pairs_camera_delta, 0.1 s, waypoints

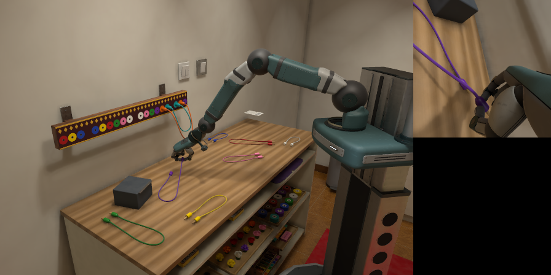R -115 112 1457, -1 77 64, -100 -2 1, 3, tips 18 34 106, 19 59 108, 6 44 63. Base. Camera 1506, 0 -93 -37

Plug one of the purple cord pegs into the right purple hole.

position x=+72 y=-112 z=-77 rotation rx=-0.1 ry=+0.3 rz=-0.2 grip=-3 thumb thumb_x=+1 thumb_y=+9 thumb_z=-4 index index_x=+2 index_y=-9 index_z=-5 middle middle_x=+0 middle_y=+0 middle_z=+0 | base forward=+0 left=+0 turn_left=+0.0
